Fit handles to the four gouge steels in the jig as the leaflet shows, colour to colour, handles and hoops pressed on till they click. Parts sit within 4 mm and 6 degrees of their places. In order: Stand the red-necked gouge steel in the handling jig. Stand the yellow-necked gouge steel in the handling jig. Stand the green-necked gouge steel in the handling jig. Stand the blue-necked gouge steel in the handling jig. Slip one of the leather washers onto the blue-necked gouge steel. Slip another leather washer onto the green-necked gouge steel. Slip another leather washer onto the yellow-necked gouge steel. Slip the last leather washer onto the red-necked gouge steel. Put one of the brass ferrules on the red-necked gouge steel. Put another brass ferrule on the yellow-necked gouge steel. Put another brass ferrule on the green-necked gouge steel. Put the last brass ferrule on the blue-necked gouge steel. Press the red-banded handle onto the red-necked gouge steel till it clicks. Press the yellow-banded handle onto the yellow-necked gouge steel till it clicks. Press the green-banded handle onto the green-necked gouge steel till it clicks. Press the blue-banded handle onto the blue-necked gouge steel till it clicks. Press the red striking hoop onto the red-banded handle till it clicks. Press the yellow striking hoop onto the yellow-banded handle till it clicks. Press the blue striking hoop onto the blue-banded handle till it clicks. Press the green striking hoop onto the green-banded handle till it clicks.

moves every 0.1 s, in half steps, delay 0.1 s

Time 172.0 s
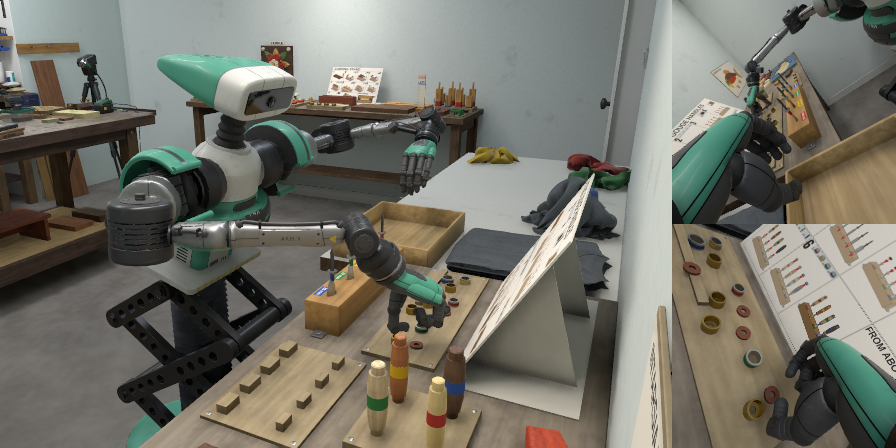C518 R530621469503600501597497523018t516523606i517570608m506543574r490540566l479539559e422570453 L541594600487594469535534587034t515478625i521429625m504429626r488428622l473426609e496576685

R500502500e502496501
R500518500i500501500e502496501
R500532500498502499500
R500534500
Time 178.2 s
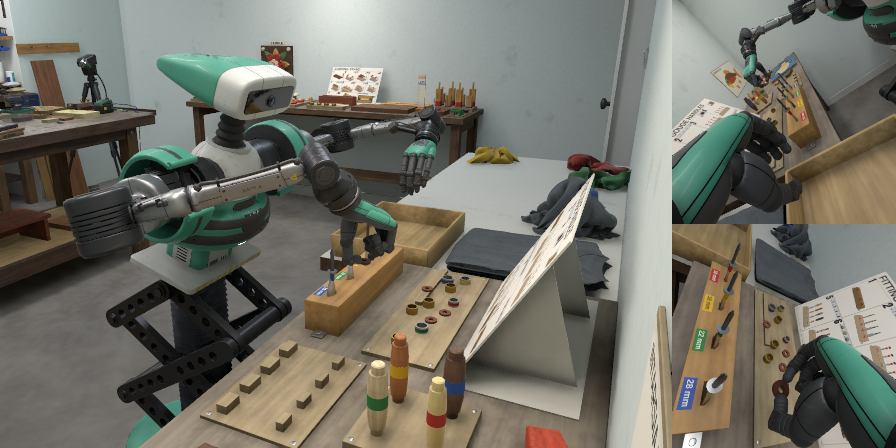C518 R505592487503600500582498558008t517530607i518561609m506543571r490540563l478539557e405566452 L541594600487594469535534587034t515478625i521429625m504429626r488428622l473426609e496575685

R444484539501506503500
R465508526
R484512513
hold
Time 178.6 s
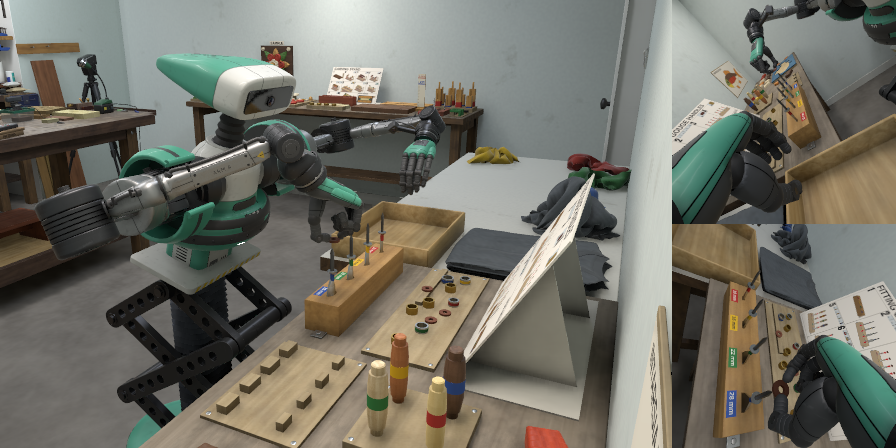C518 R494590494502600500584498554008t517530607i518561609m506543571r490540563l478539557e398567452 L541594600487594469535534587034t515478625i521429625m504429626r488428622l473426609e496575685

hold
hold
R501506498
R503514497e498496504
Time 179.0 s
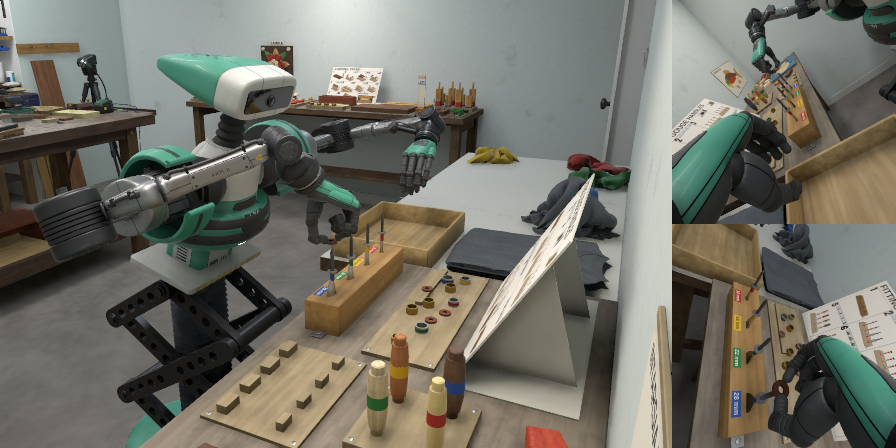C518 R494590494502600500584498555008t517530607i518561609m506543571r490540563l478539557e398567452 L541594600487594469535534587034t515478625i521429625m504429626r488428622l473426609e496575685

R503526499
R500532500
R498540499
R498544499
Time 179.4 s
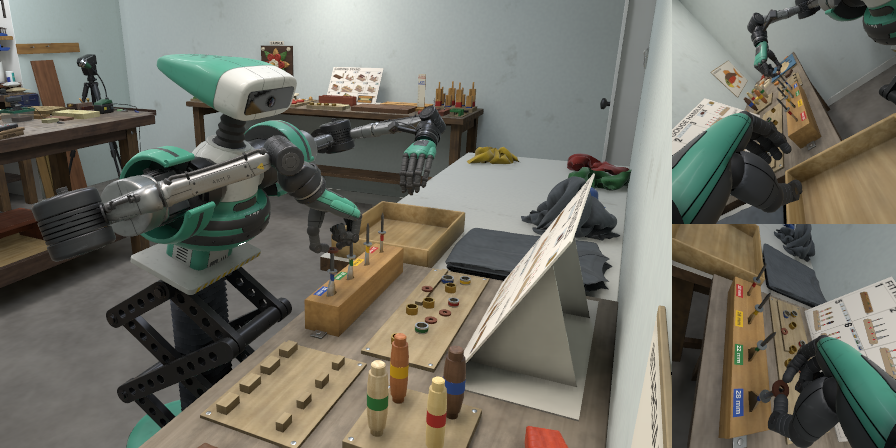C518 R495596494502600500584498555008t517530607i518561609m506543571r490540563l478539557e397568452 L541594600487594469535534587034t515478625i521429625m504429626r488428622l473426609e496576685

R500536500
R500524500
R499512502
hold
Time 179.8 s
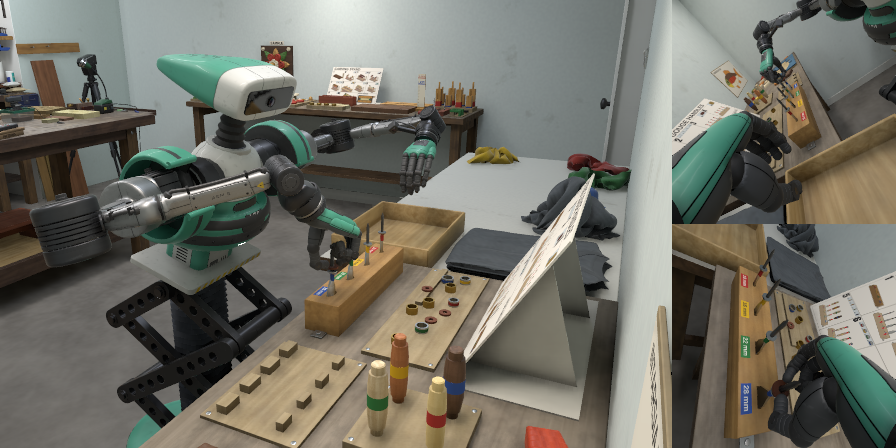C518 R495603494502600500584498555008t517530607i518561609m506543571r490540563l478539557e396570452 L541594600487594469535534587034t515478625i521429625m504429626r488428622l473426609e496576685

hold
hold
Rt500501500i500498499
Rt499500500i500499500
Rt500499500i500501500
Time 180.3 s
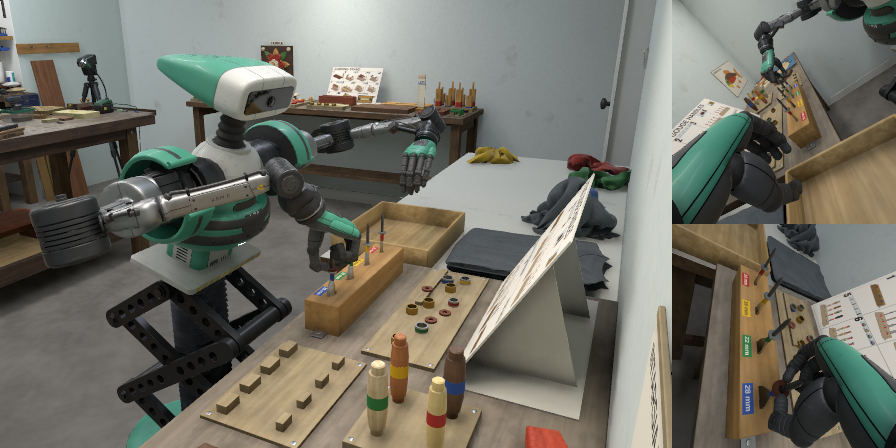C518 R495604494502600500584498555008t517530607i518561609m506543571r490540563l478539557e396570452 L541594600487594469535534587034t515478625i521429625m504429626r488428622l473426609e496576685

Rt500498500i500502500
Rt500497500i499503500
Rt500493500i499509499m500500501r500500501l500500501
Rt499493501i499509499m500500502r500500502l500500502
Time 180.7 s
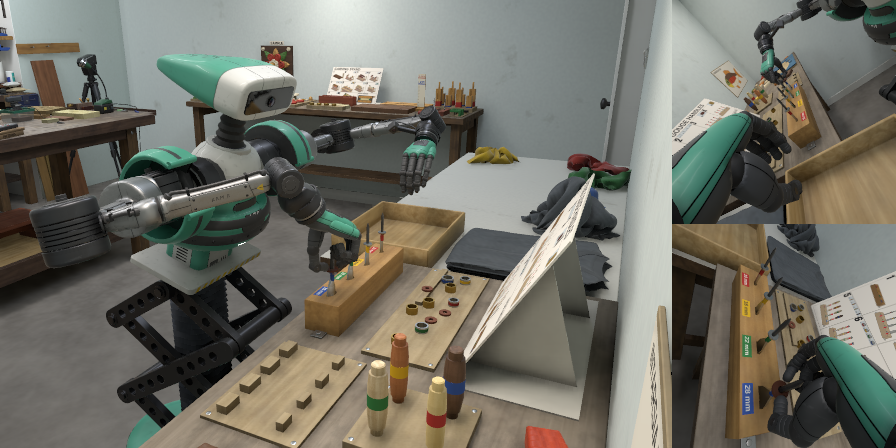C518 R495604494502600500584498555012t517527607i517564609m506543571r490540563l478539557e396570452 L541594600487594469535534587034t515478625i521429625m504429626r488428622l473426609e496576685

Rt499497499m500500503
Rt500500499r500500502
Rl501500501
hold
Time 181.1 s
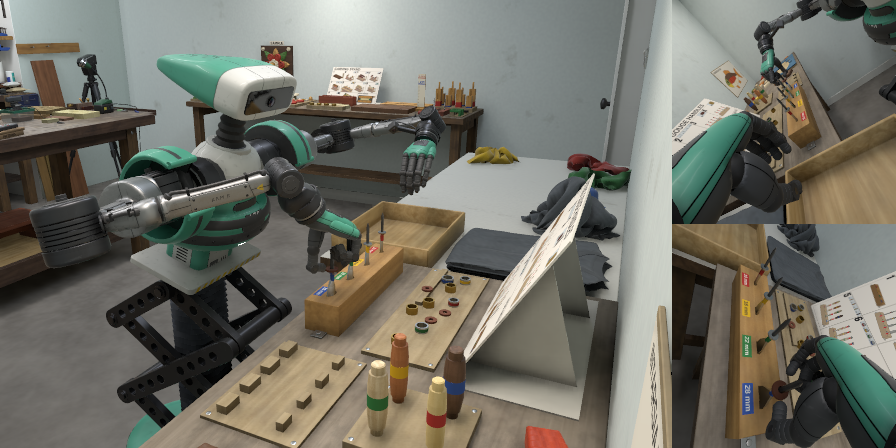C518 R495604494502600500584498555020t517522606i517572608m506543574r490540566l479539559e396570452 L541594600487594469535534587034t515478625i521429625m504429626r488428622l473426609e496576685

hold
R500484500
R500460500
R510440498500502500500
R528430497500508500500
